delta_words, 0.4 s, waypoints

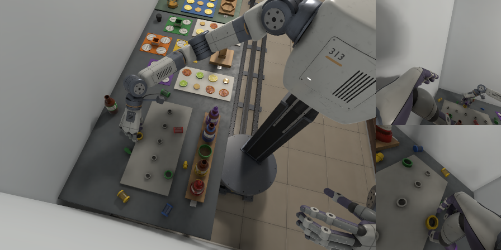R -172 820 369, 0 100 -1, -23 -1 -97, 28, tips 15 17 124, 16 76 126, 6 44 74, -9 41 66, -22 39 59. L 296 446 52, -57 52 63, 82 41 40, 96, tips 15 11 123, 21 -104 125, 4 -104 125, -13 -105 122, -28 -103 103. Base. Camera 860, 4 89 45, 100 -5 0

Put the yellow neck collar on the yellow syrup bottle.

R down 17 tipaway 0 close 11t500508500i500492500m500500500r500500500l500500500 L right 0t500500500i500500500m500500500l500500500 B500500500
